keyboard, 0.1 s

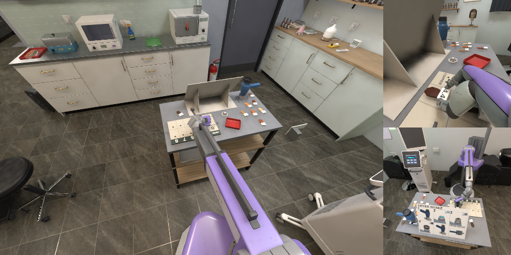R 85 788 737, -19 79 58, 96 1 29, 8, tips 19 27 121, 15 66 123, 7 33 70, -8 29 64, -17 31 57. Base. Head 20 50. Camera 818, 0 77 64, 100 0 0

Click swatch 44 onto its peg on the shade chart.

> a1 r2 s1 x8
